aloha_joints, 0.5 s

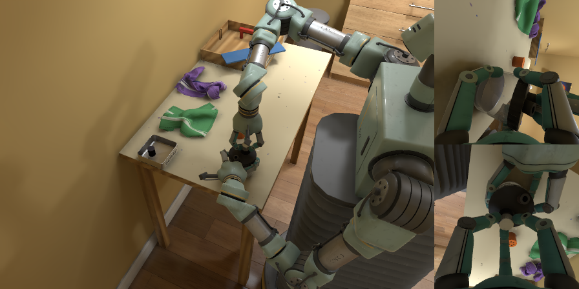R joints 100 25 -109 116 -113 86 -98, 414 -78 111, 0 0 -100, 96 -29 0, 23, tips 0 -20 146, 14 12 145, -18 5 145. L joints 16 9 -22 108 -144 83 -38, 456 -57 43, 24 -87 -42, 57 -23 79, 69, tips 0 22 145, 17 -5 143, -77 -41 141. Torso joints 354. Base. Camera 283 662 961, 20 -63 -75, -96 -28 -1
[0.273, 0.151, -0.387, 1.890, -2.506, 1.456, -0.664, 0.48, 0.000, 0.022, 0.145, 0.017, -0.005, 0.143, -0.077, -0.041, 0.141, 1.754, 0.430, -1.905, 2.033, -1.976, 1.506, -1.713, 0.16, 0.000, -0.020, 0.146, 0.014, 0.012, 0.145, -0.018, 0.005, 0.145, 0.354, 0.000, 0.000, 0.000]

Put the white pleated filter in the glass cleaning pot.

[0.269, 0.151, -0.384, 1.880, -2.496, 1.457, -0.668, 0.38, -0.002, 0.005, 0.136, 0.001, -0.015, 0.139, -0.038, -0.016, 0.149, 1.827, 0.476, -1.890, 2.035, -1.904, 1.541, -1.835, 0.40, 0.000, -0.036, 0.146, 0.032, 0.019, 0.146, -0.032, 0.018, 0.146, 0.354, 0.000, 0.000, 0.000]
